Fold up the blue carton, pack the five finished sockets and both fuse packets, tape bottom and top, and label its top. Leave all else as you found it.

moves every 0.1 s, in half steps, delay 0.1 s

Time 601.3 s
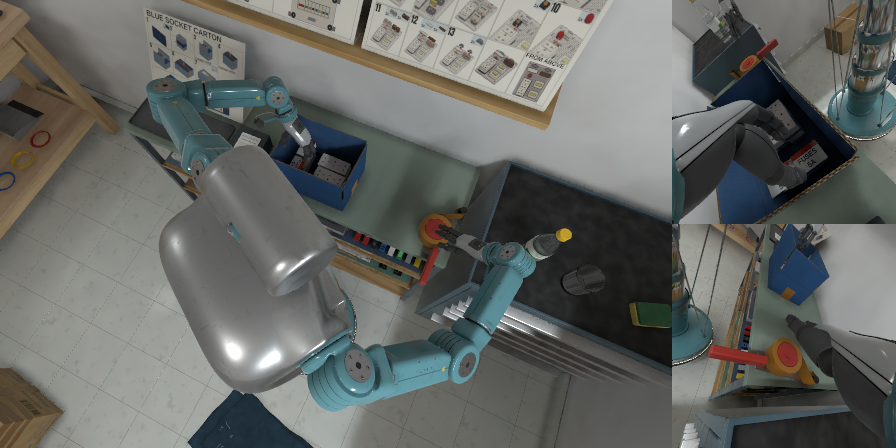C570 R596769321505600493440509579029t556604574i527644597m504653602e568718252 L468761408473596500413476544060t515491625i521415626m504415625e396693399

L500430500
R502500499500500500500 L500462500
R499500498500500500500
R500500500
hold
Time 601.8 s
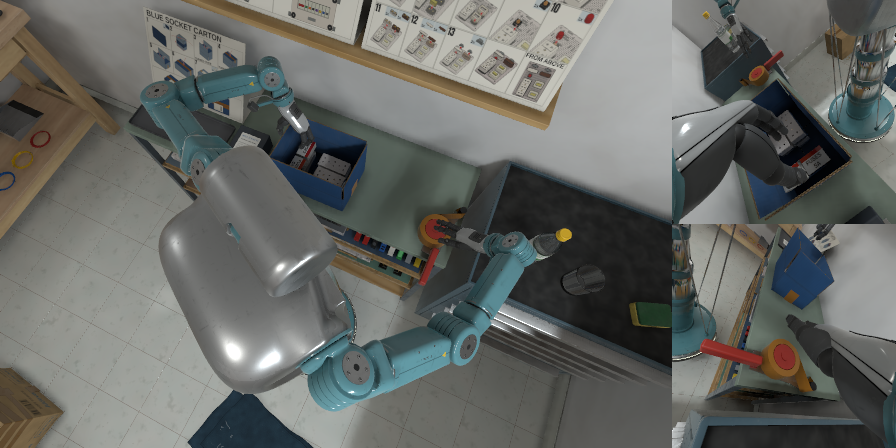C570 R597770325506600493435509575029t556604574i527644597m504653602e568715259 L468746407473596500413476544060t515491625i521415626m504415625e394694398

L500500500
Lt504499500i501498500
Lt528484499i501486498m500491501
Lt550460488i503462488m500469500
Lt550438470i504452478m500447488
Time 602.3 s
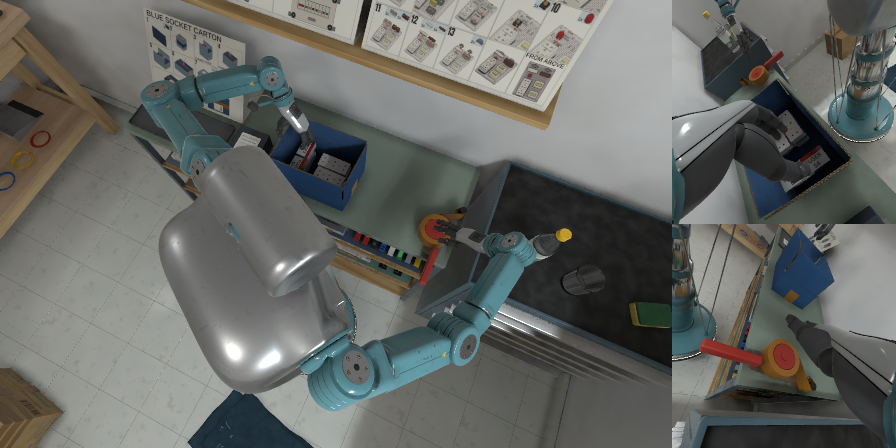C570 R598770325506600493435509575029t556604574i527644597m504653602e568715259 L468746408473596499413476544060t532483625i522406625m504410626e394694398

Lt523428456i504462478m501445477
Lt493441460i503478483m501469483
Lt483467477m501488490
Lt487487493i501495495m500493493
Lt492496499m500494494
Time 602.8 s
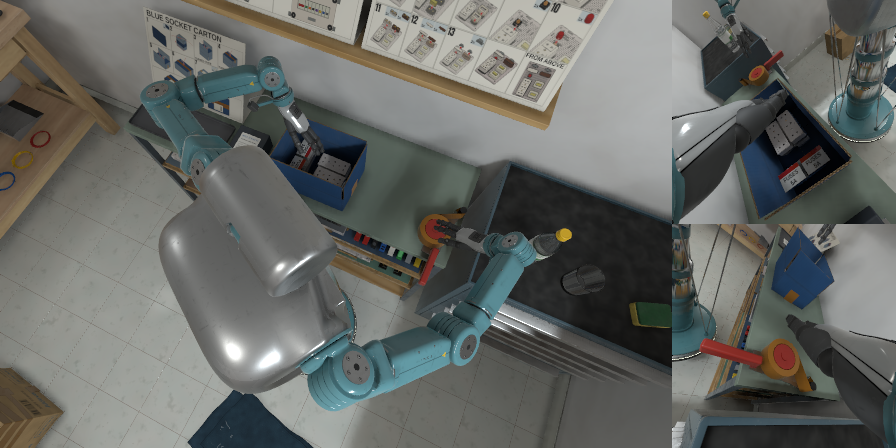C570 R598770325506600493435509575029t556604574i527644597m504653602e568715259 L468746408473596499413476544029t561400576i526358599m505352607e394694398

Lt495498500 B499503502
Lt497498499 B494512509
Lt500499499 B488524518
Lt499499499 B481536527
B476546534
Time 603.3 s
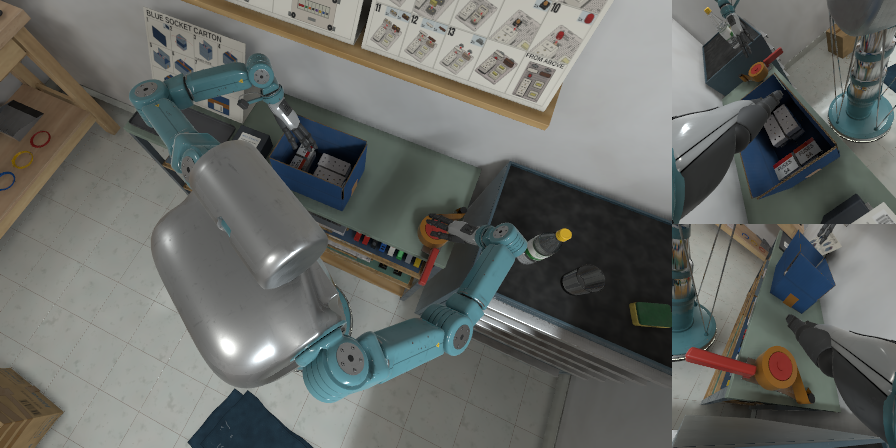C570 R590770333506600494432508573029t556604574i527644597m504653602e564715264 L457746411473596499412475540030t556396575i527357597m505347602e387694399

B473551539
B473551539
B475548537
B479541532
B484531524
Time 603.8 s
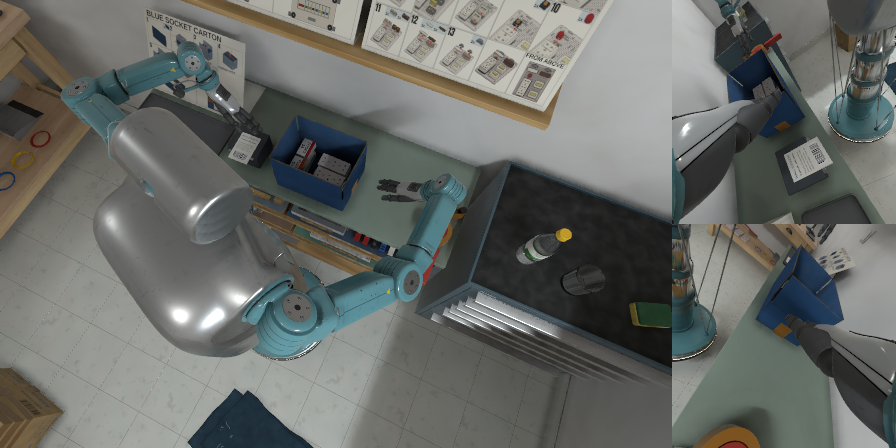C570 R554770364507600494422509562029t556604574i527644597m504653602e540715292 L412746423474596495407476528029t555396574i527357597m505347602e345694400

B490519514
hold
hold
hold
hold
